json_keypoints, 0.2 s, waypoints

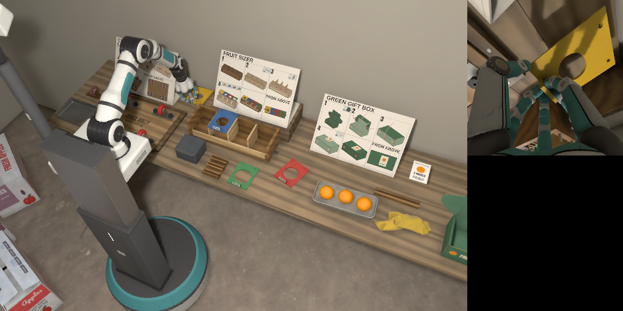R 678 26 86, 7 -14 -99, 0 -99 14, 36, tips 0 -49 147, 10 -4 147, 10 11 148, -10 10 148, -9 -4 147. Base. Camera -664 -1002 1653, 54 32 -78, 43 -90 -7
{"arm": {"points": [669.4, 42.4, 204.5, 677.8, 53.4, 82.1, 678.1, -2.0, 89.9], "thumb": [0.0, -48.9, 147.0], "index": [10.0, -3.5, 147.2], "middle": [10.2, 10.8, 148.0], "ring": [-9.7, 10.5, 147.6], "little": [-9.2, -3.6, 146.5]}, "base": [0.0, 0.0, 0.000]}

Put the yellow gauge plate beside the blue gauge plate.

{"arm": {"points": [633.9, 59.3, 243.3, 645.4, 62.5, 122.1, 645.4, 21.7, 128.0], "thumb": [0.0, -48.8, 147.0], "index": [-1.2, -0.2, 140.6], "middle": [2.0, 5.0, 142.9], "ring": [-2.0, 5.7, 143.2], "little": [1.3, 0.5, 139.8]}}
